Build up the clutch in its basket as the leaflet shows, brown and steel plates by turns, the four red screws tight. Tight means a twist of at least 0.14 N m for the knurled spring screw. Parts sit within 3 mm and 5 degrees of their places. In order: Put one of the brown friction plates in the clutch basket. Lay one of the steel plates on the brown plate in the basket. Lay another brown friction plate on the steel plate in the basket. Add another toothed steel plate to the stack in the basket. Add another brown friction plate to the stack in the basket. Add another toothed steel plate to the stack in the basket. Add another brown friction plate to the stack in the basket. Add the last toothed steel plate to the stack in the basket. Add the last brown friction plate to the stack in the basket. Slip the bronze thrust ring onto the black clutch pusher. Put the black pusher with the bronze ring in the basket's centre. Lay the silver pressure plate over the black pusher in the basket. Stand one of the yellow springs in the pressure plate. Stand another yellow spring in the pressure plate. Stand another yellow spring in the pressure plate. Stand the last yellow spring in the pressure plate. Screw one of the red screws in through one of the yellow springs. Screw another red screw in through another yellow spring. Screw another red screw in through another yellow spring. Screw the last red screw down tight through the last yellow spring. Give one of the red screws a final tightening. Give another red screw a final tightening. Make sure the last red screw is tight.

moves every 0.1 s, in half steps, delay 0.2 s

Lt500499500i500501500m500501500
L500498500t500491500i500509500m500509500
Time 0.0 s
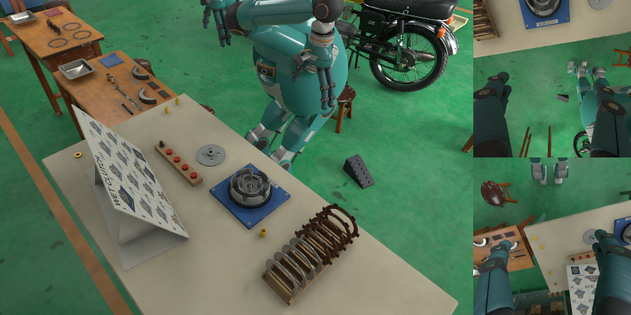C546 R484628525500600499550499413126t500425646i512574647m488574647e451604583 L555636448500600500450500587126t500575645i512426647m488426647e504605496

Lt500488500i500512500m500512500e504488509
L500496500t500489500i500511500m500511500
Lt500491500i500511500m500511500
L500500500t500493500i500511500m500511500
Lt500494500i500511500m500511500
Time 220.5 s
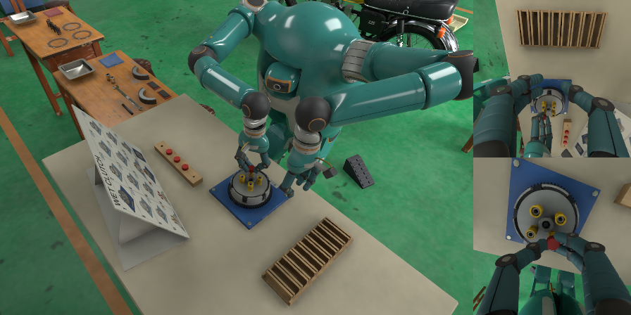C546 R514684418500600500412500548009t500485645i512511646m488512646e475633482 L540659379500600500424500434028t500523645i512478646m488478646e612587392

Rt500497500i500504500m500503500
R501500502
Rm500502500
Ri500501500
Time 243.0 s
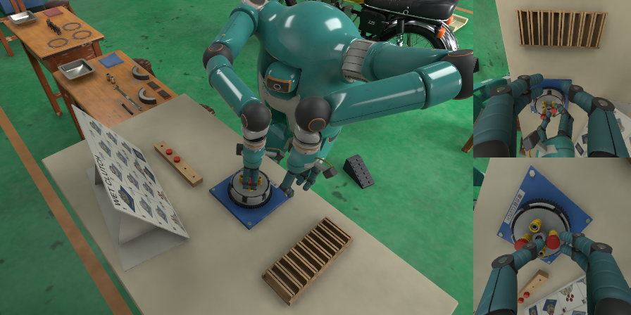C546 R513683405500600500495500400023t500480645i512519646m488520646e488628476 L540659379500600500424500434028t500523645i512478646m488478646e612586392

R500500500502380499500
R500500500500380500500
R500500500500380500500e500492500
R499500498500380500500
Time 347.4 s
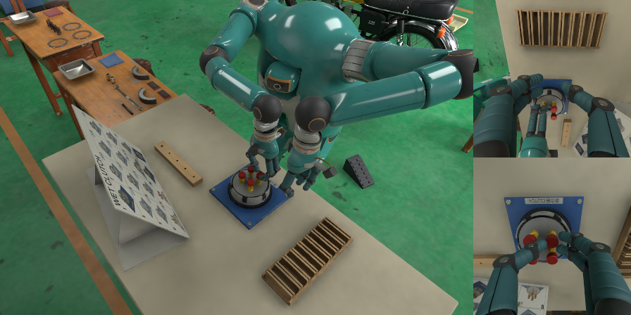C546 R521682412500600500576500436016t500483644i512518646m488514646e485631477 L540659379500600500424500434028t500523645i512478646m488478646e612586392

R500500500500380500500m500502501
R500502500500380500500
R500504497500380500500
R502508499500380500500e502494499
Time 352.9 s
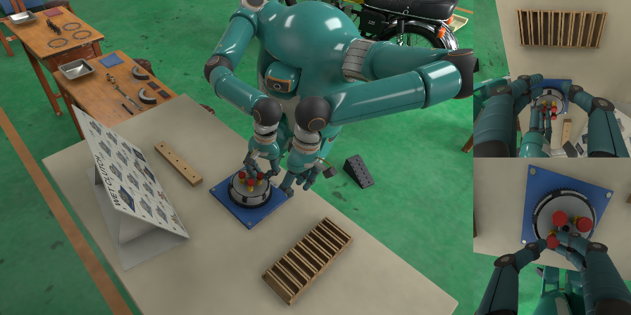C546 R520684412500600500415500553013t500483645i512515647m488512647e488639477 L540659379500600500424500434028t500523645i512478646m488478646e612586392

Rt500499500
Rt500502500i500500499m500500499
R500498500t500502500
R500490500
R500482500500492500500m500499499
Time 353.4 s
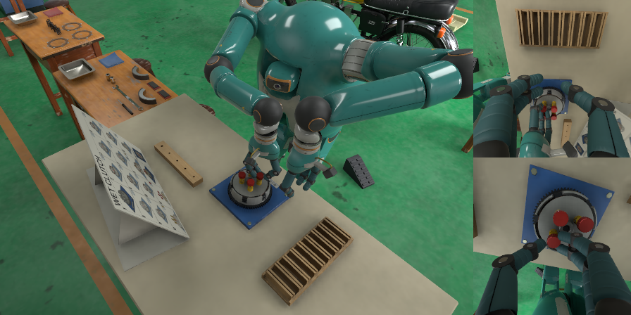C546 R521683411500600500415500552017t500482645i512517646m488515647e488638477 L540659379500600500424500434028t500523645i512478646m488478646e611586392

R500486500500452500500
R500494500500408500500t500499500i500501500m500504500
R500498500502388499500t500498501i500501501
R500500500502384499500e492484499
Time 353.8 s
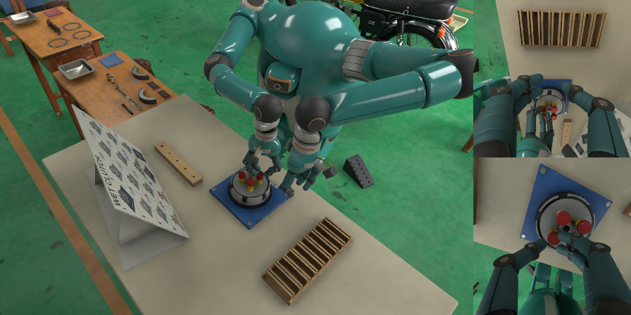C546 R521681411500600500405500531015t500483645i512517646m488514646e488637477 L540659379500600500424500434028t500523645i512478646m488478646e612586392

R499500498500384500500
R497500500500382500500t500499500
R498498501500382500500
R500500500502384499500
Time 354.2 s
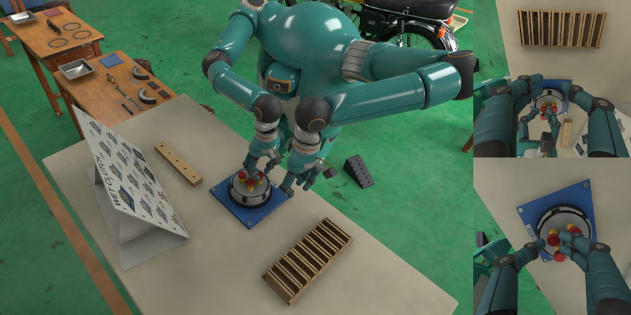C546 R521681411500600500414500448020t500481646i512518647m488518646e486634477 L540659379500600500424500434028t500523645i512478646m488478646e612587392

R500500500502384499500
R500500500502382499500e496486501
R499500498500384500500
R499500498500384500500
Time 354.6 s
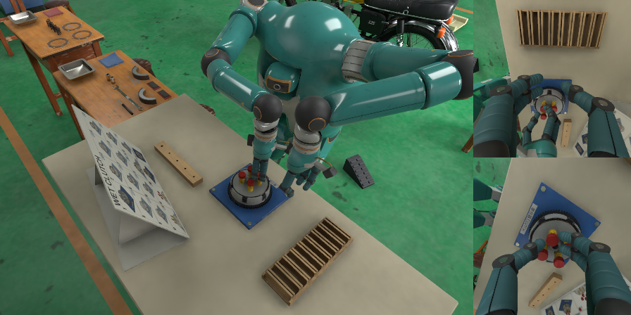C546 R521681411500600500484500401020t500481645i512518647m488518646e486632477 L540659379500600500424500434028t500523645i512478646m488478646e612587392

R498500501502384499500
R498500501502382499500
R500500500502382499500
R500500500500384500500e498488501
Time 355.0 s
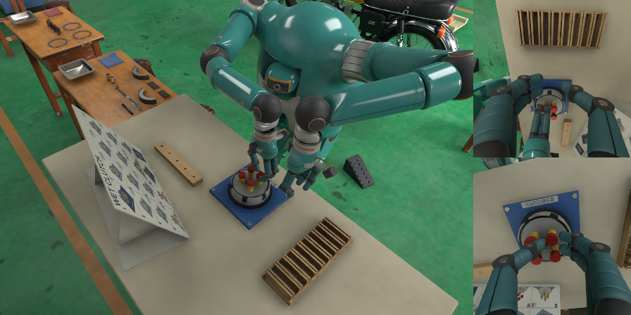C546 R520681411500600500564500423020t500481645i512518647m488518646e485630477 L540659379500600500424500434028t500523645i512478646m488478646e612587392

R500500500500384500500
R500502500500390500500
R500514500502430499500
R500520500
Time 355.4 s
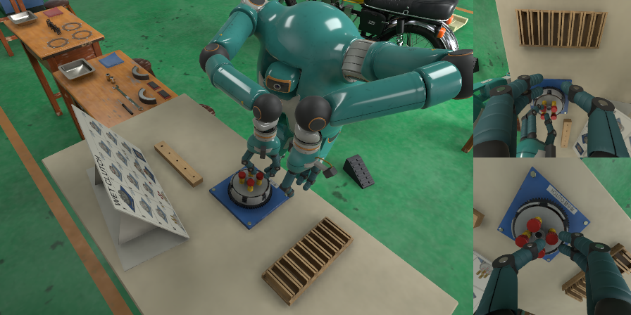C546 R520681411500600500600500498020t500481645i512518647m488518646e485628477 L540659379500600500424500434028t500523645i512478646m488478646e612586392

R500518500500496500500
R500510500
hold
hold
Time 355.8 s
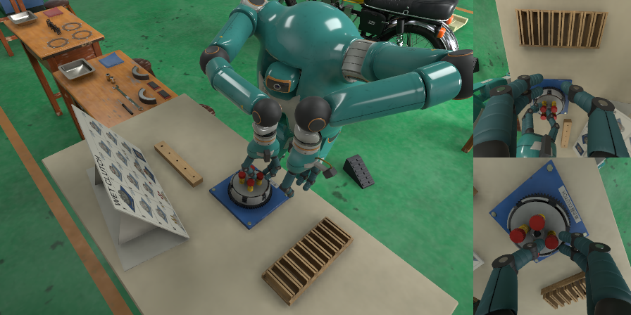C546 R520684411500600500598500519021t500480645i512518647m488518646e485630477 L540659379500600500424500434028t500523645i512478646m488478646e612586392

hold
R499500498t500505500i500495500m500496500
hold
R499500498i500494500m500496500
Rt500499500i500494500m500495500
Ri500499499
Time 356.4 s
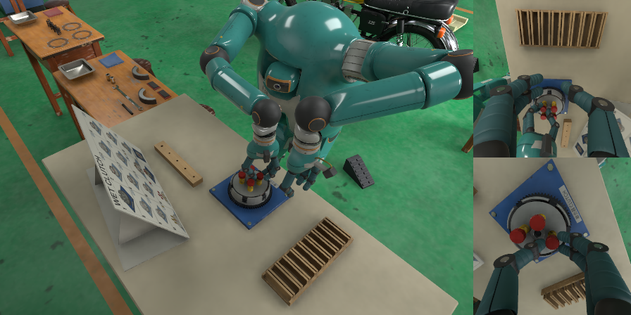C546 R520684411500600500598500519016t500483646i512515647m488516646e485631477 L540659379500600500424500434028t500523645i512478646m488478646e612586392

Rm500495500
Rm500495500
Rt500507498i500494498m500496499
Rt500518492i500485494m500488494
R497500500500504500500t500527486i500477490m500480489
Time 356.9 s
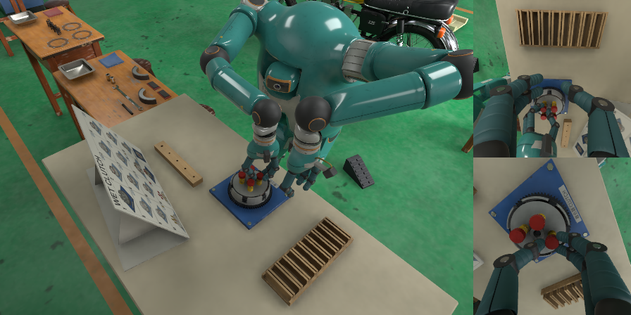C546 R520684411500600500598500519014t500481646i512515647m488511647e485631477 L540659379500600500424500434028t500523645i512478646m488478646e612586392

R498500501500520500500t500527486i500477490
R498498501500538500500t500520491i500482493m500486494
R498498501500546500500
R500498500500546500500t500522489i500480491m500484492
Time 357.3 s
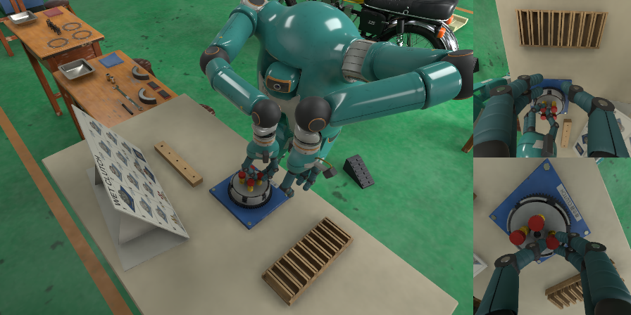C546 R520684411500600500600500509009t500484645i512513646m488509646e485631477 L540659379500600500424500434028t500523645i512478646m488478646e612586392

R500500500500546500500t500519491i500482492m500486493
R501500502498544501500t500522489i500480491m500484492e498496501
R501500502498528501500t500525487i500478489m500483491
R500500500500510500500t500527485i500476488m500481490
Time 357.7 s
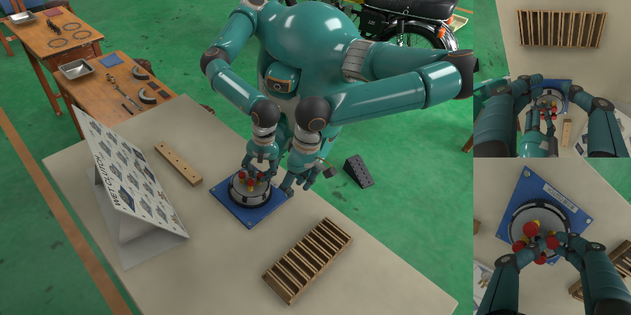C546 R520685411500600500597500475009t500484645i512513646m488509646e485632477 L540659379500600500424500434028t500523645i512478646m488478646e612586392

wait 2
R501498502t500521490i500481492m500486494
Rt500507497i500493498m500495498
Rt500499500i500501500m500501500
Rt500498500i500502500m500502500
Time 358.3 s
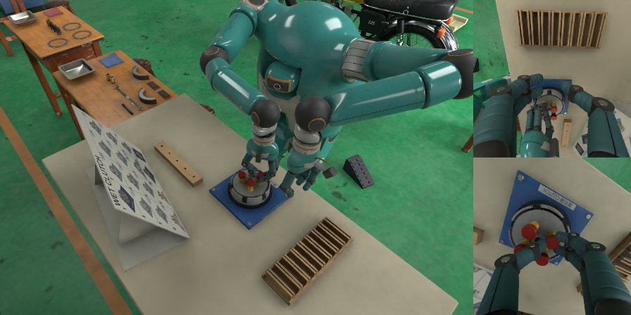C546 R520685411500600500595500468009t500484645i512513646m488509646e485631477 L540659379500600501424500434028t500523645i512478646m488478646e611586392

Rt500497500i500503500m500503500
hold
hold
R500500500t500501500
R500500500500496500500t500502500
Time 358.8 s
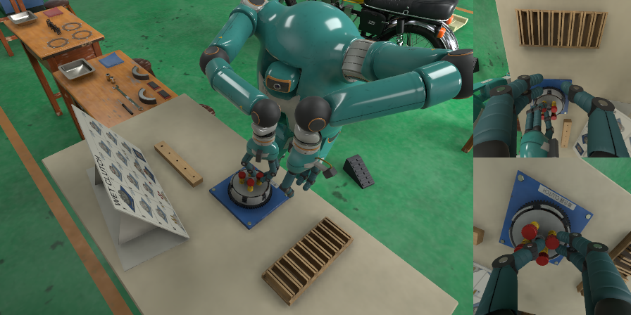C546 R520684411500600500595500467017t500480645i512516647m488513646e485631477 L540659379500600500424500434028t500523645i512478646m488478646e611586392

R500500500500472500500m500500499
R500500500500444500500
R499500498500432500500t500502499
R499500498500434500500
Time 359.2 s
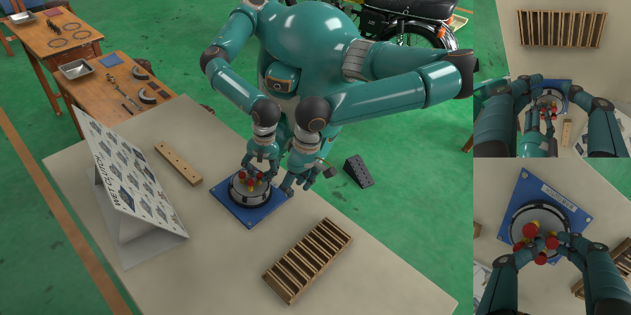C546 R520684411500600500598500481016t500481645i512516647m488513646e485631477 L540659379500600500424500434028t500523645i512478646m488478646e611586392

R500500500500458500500
hold
hold
hold
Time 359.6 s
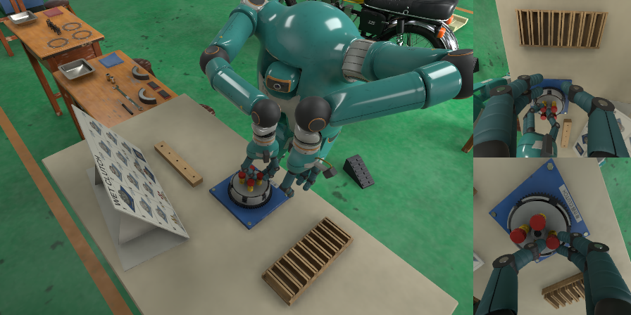C546 R520684411500600500598500519015t500483644i512516647m488513645e485631477 L540659379500600500424500434028t500523645i512478646m488478646e611586392

Rt500498501i500495500m500503501
R501500502
Rt500498501i500498500
R500500500t500509497i500493497m500494498
Rt500517493i500488494m500488496
Rt500513495i500490496m500490497
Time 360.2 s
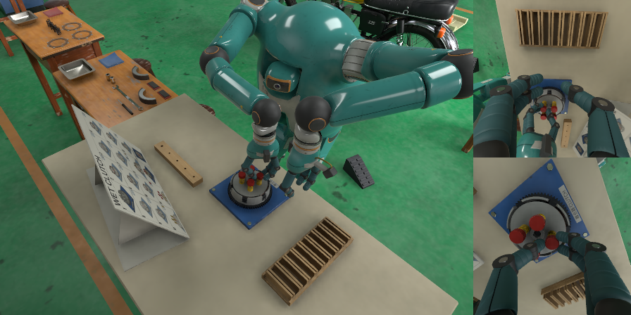C546 R520684411500600500598500519017t500481645i512514647m488516646e485631477 L540659379500600500424500434028t500523645i512478646m488478646e612586392

R500498500500510500500t500513495i500488495m500491497
R500498500500528500500t500516493i500486494m500490496
R500500500500542500500t500519492i500484493m500487495
R501500502500548500500t500521490i500482492m500485494
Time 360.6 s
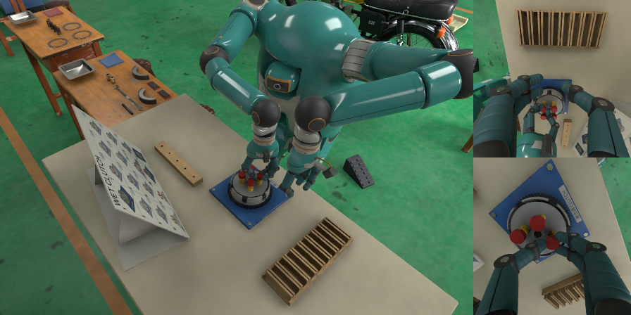C546 R520684411500600500599500516011t500484644i512513646m488512645e485631477 L540659379500600500424500434028t500523645i512478646m488478646e611586392

R501500502500548500500t500524488i500480491m500484493
R501500502500548500500t500526486i500478489m500482492e499496498
R503500500500536500500
R503500500500518500500
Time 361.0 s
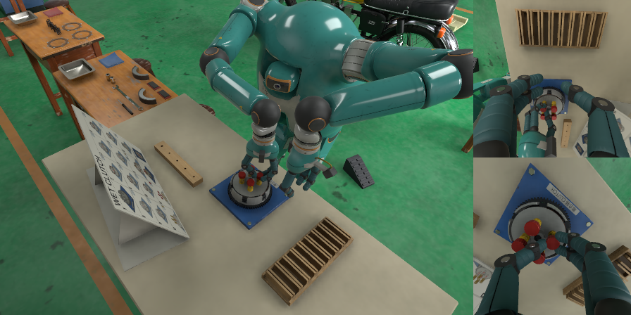C546 R520684411500600500599500483010t500485644i512512646m488511645e485632477 L540659379500600500424500434028t500523645i512478646m488478646e612586392

hold
hold
Rt500520490i500483493m500486494
Rt500507497i500494498m500495498
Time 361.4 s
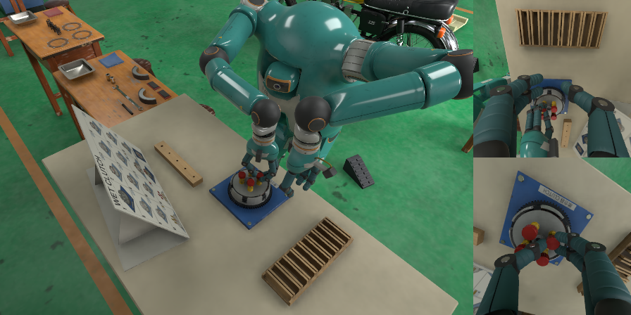C546 R520685411500600500594500467009t500485644i512512646m488511645e485631477 L540659379500600500424500434028t500523645i512478646m488478646e612586392

Rt500499500i500501500m500501500
Rt500498500i500502500m500502500
R500500500t500499500i500503500m500502500
hold
R500500500500496500500m500501500
R500500500500472500500
R500498500500444500500
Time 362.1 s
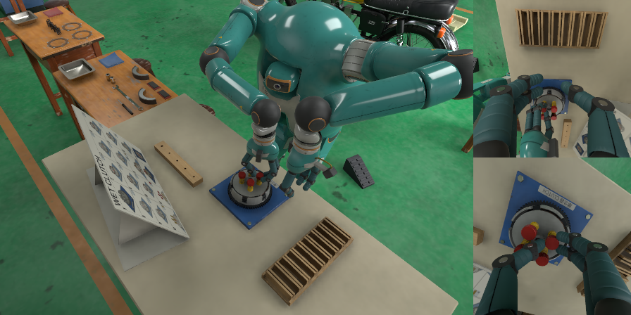C546 R520684411500600500595500467015t500481645i512515646m488513645e485631477 L540659379500600500424500434028t500523645i512478646m488478646e612586392

R500498500500432500500
R500500500500434500500
R500500500500458500500t500501499
hold
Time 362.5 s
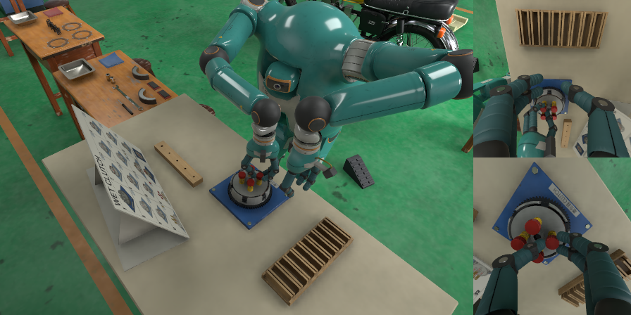C546 R520684411500600500600500500016t500481645i512515646m488513645e485631477 L540659379500600500424500434028t500523645i512478646m488478646e612586392

hold
hold
Rt500497501i500496500m500498501
R500500497
Ri500496500
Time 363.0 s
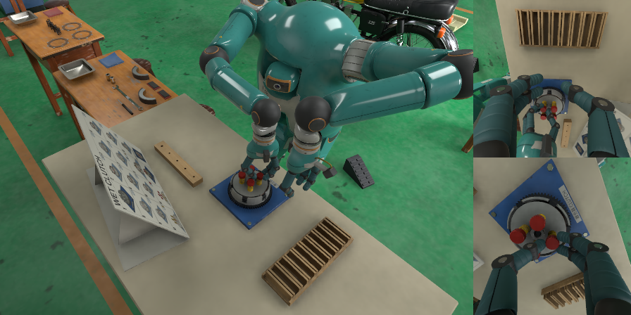C546 R520684411500600500598500519016t500482644i512515646m488514645e485631477 L540659379500600500424500434028t500523645i512478646m488478646e612586392

Rt500504499i500497499m500498499
Rt500516494i500489495m500490496
Rt500526487i500481490m500482491
Rt500524488i500480490
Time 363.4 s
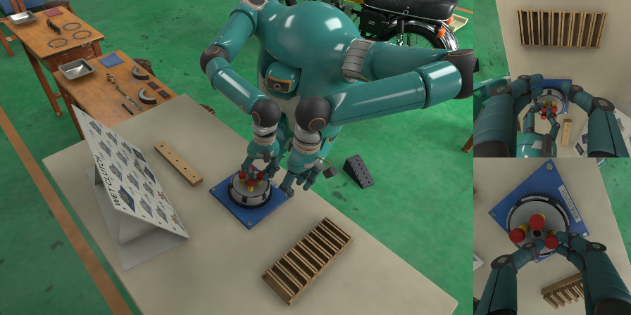C546 R520684411500600500598500519014t500481645i512513647m488512646e485631477 L540659379500600500424500434028t500523645i512478646m488478646e612586392

Rt500518493i500483493m500488495
Rt500517493
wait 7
R500500500500510500500
R500500500500528500500
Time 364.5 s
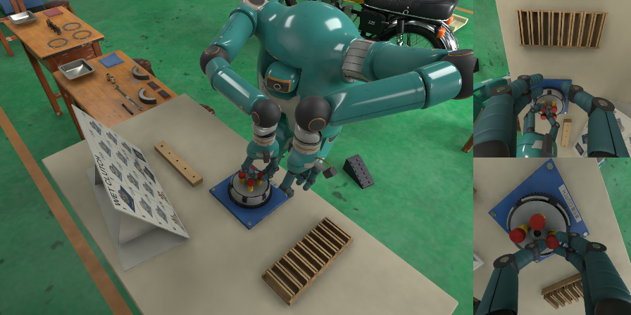C546 R520684411500600500598500518010t500484644i512513646m488509645e485631477 L540659379500600500424500434028t500523645i512478646m488478646e612586392

R500500500500542500500
R500500500500546500500t500520491i500481491m500486494
R500500500500548500500t500523489i500479490m500484493
R500500500500548500500t500525486i500477488m500482491e500496500
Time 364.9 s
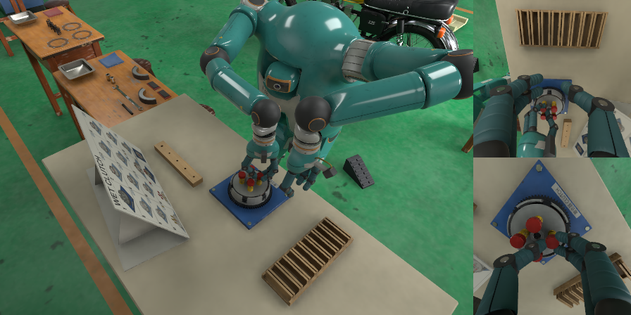C546 R520684411500600500600500497010t500484644i512512646m488509645e485631477 L540659379500600500424500434028t500523645i512478646m488478646e612586392

R501500502500538500500
Rt500525487
R500500500500506500500i500477489
hold
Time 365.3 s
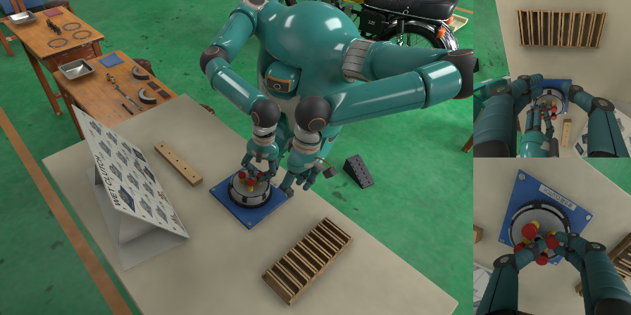C546 R520684411500600500595500468009t500484644i512512646m488509645e485631477 L540659379500600500424500434028t500523645i512478646m488478646e612586392

hold
Rt500513494i500488495m500491496
Rt500501500i500499500m500499500
Rt500499500i500501500m500501500
Rt500498500i500502500m500502500
hold
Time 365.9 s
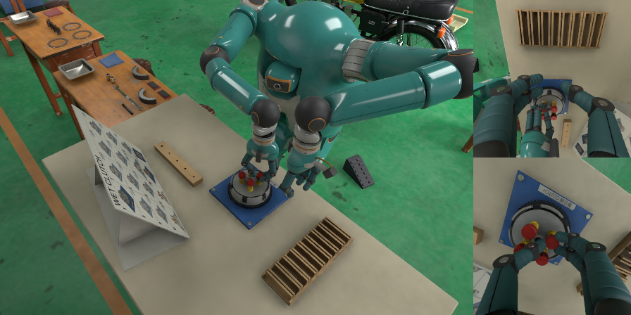C546 R520684411501600500595499468011t500483644i512513646m488510645e485631477 L540659379500600500424500434028t500523645i512478646m488478646e611586392

hold
R500500500500484500500
R500500500500456500500
R500500500500438500500
R500500500500432500500
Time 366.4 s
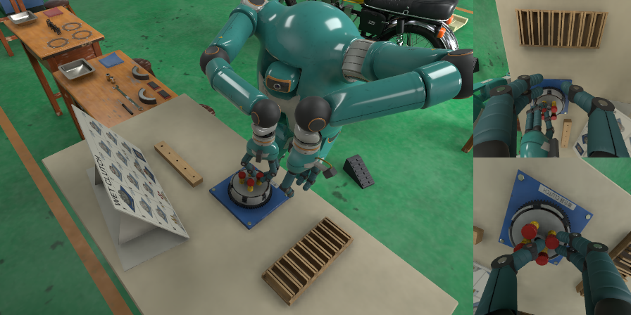C546 R520684411500600500596500471015t500481644i512515646m488511645e485631477 L540659379500600500424500434028t500523645i512478646m488478646e611586392

R500498500500444500500i500499499
R500498500500472500500
hold
hold
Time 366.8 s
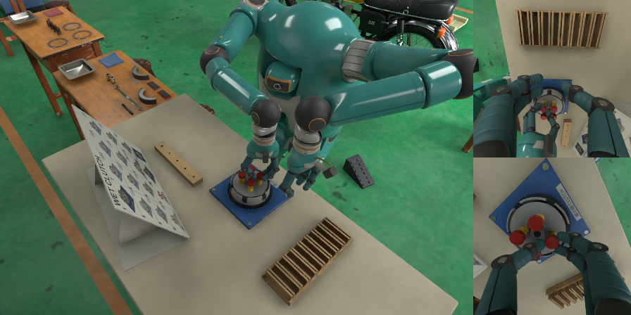C546 R520684411500600500599500516015t500481644i512515646m488511645e485631477 L540659379500600500424500434028t500523645i512478646m488478646e611586392

Rt500501501i500501500m500503501
Rt500502501
R498500501
Rt500503501i500501501
Rt500509497i500493498m500493498
Rt500518491i500485494m500485494
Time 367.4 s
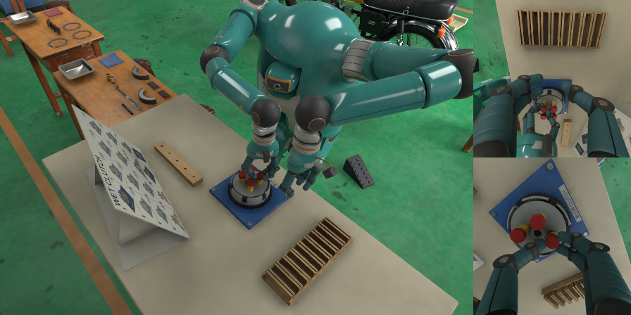C546 R520684411500600500598500519016t500482645i512516646m488514646e485630477 L540659379500600500424500434028t500523645i512478646m488478646e612586392

R501500502500502500500t500519490i500484493m500484493
R501500502500518500500t500519491i500484494m500485494
R501500502500538500500t500520491i500484494m500485494
R501500502500546500500t500523489i500482493m500483493
